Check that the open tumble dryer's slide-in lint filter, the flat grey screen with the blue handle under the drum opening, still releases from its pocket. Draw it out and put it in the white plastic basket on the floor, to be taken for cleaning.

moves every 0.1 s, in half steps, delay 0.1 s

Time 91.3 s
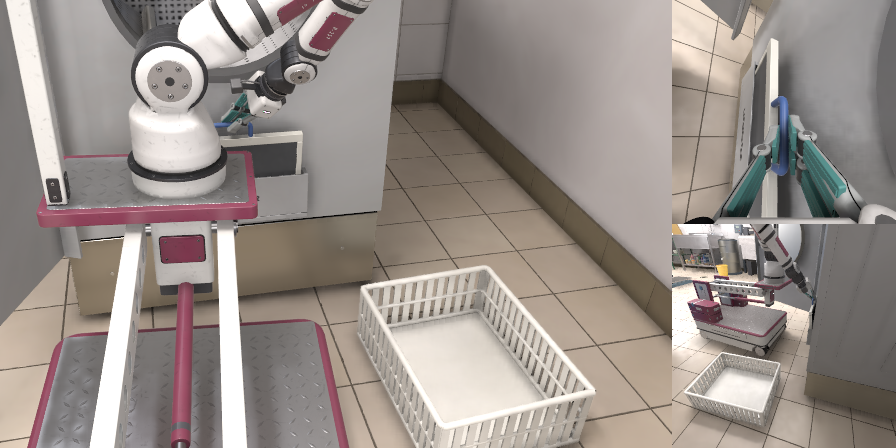C532 R457661607441572536478443579010e526548541

R501438496
R501426498
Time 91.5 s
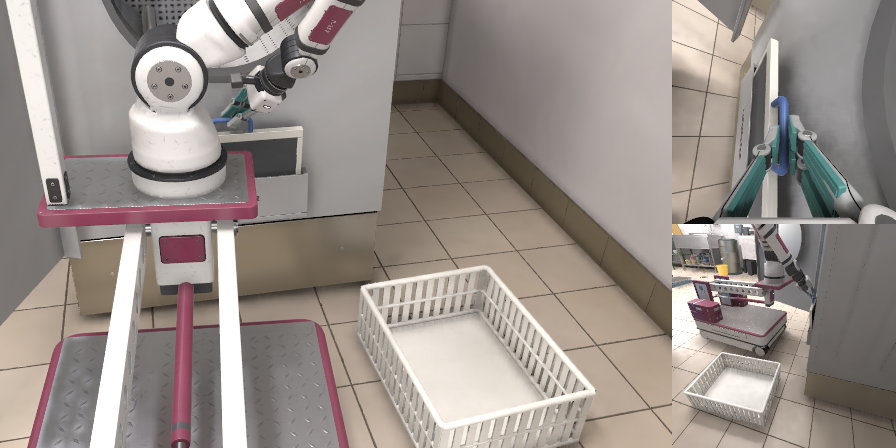C532 R457657606441573536478443579010e523543540

R498420499
R498420499
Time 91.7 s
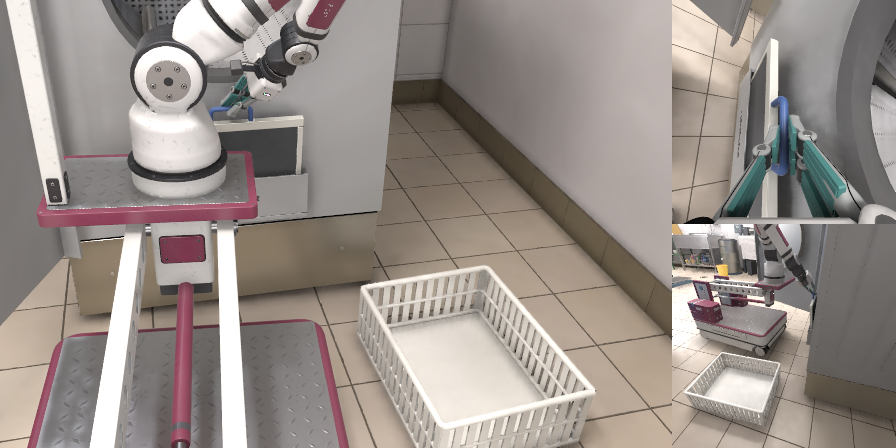C532 R457651606441573536478443579010e518535537

R499422497
R503424497500498500500
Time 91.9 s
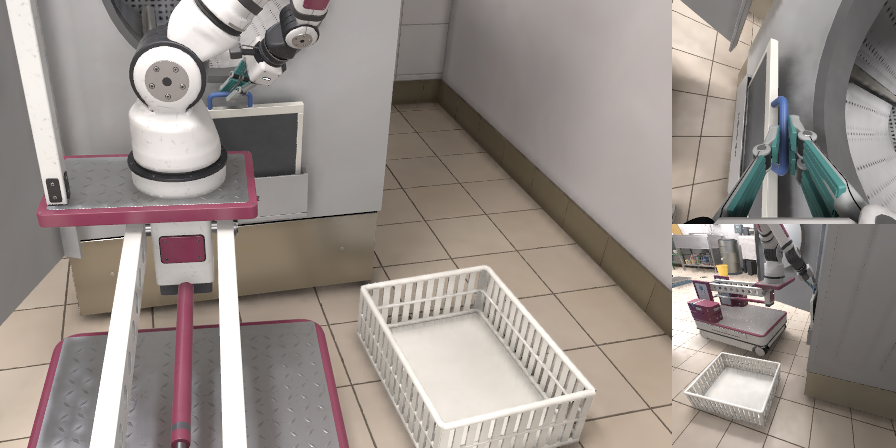C532 R457643606441573536478443579010e510527533

R522436490494498498500
R547454484485496495500
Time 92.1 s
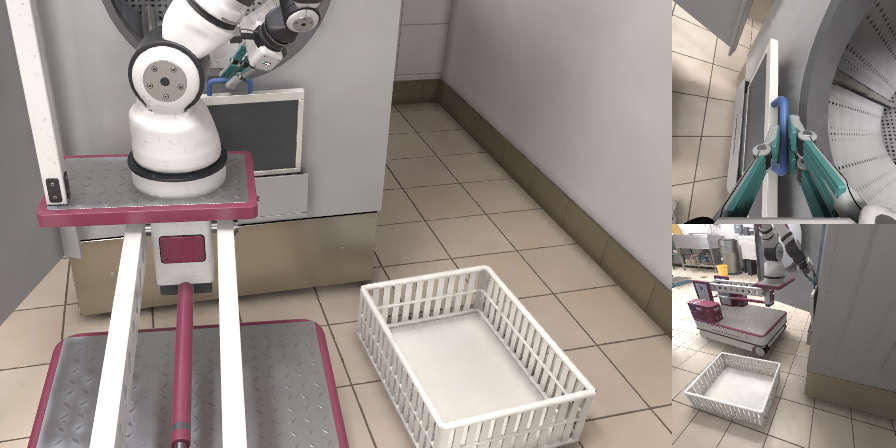C532 R457633606441573535477444579010e503520530

R571478475477494493500
R591496466472490489500
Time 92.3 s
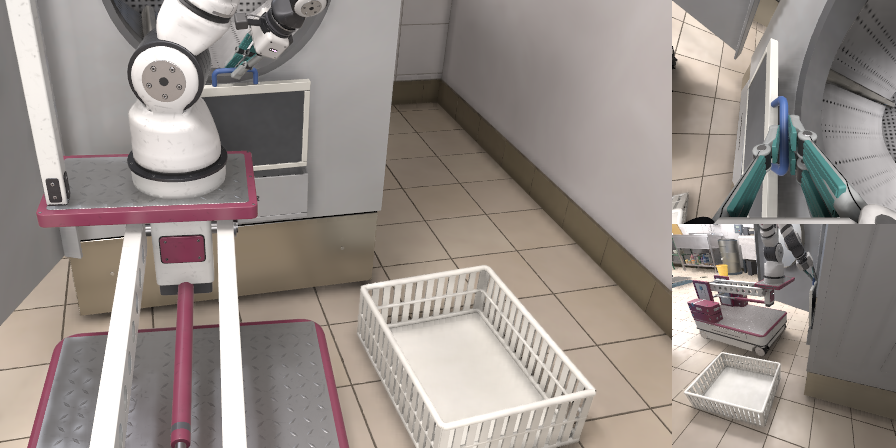C532 R462628604442576530476448582010e494514529

R601512461474486490500
R600524463480480489500
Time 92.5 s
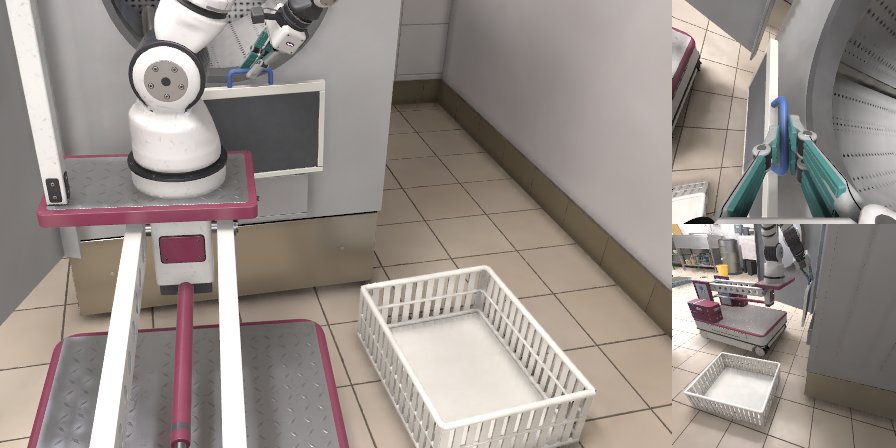C532 R471627601444580520471458586010e491513531

R600534465486474491500e555536520
R598540464490470493500e562544518
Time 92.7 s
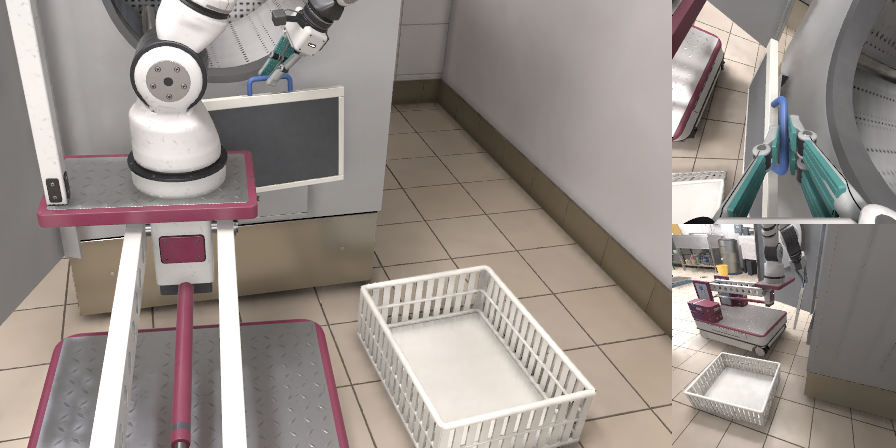C532 R482629597445583510464466587010e495515534

R596542464494468494500e560546517
R596544464494468492500e553546517
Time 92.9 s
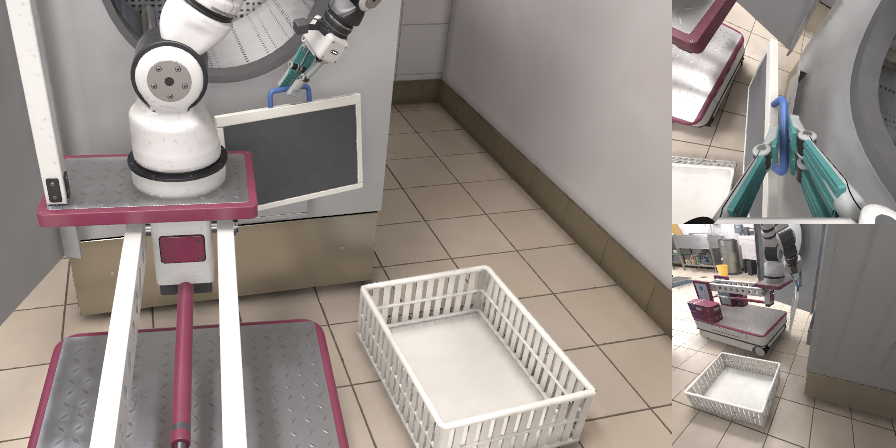C532 R492634593447585501454470584010e501519535

R595544466494468492500
R595544466494466494500
